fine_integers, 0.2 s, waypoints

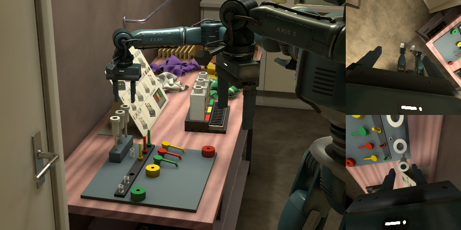R 480 -565 194, -1 0 -100, 89 -46 -1, 45. L 437 202 438, 0 0 -100, 0 -100 0, 110. Base. Camera 909 1178 884, -30 -87 -39, -95 33 0
48018,-56461,19426,-26804,-16248,84,4526,43656,20192,43786,31414,6,0,11000,0,0,0

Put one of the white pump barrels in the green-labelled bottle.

47973,-56517,19085,-26824,-16269,49,4526,43639,20191,43807,31412,7,2,11000,3,3,3
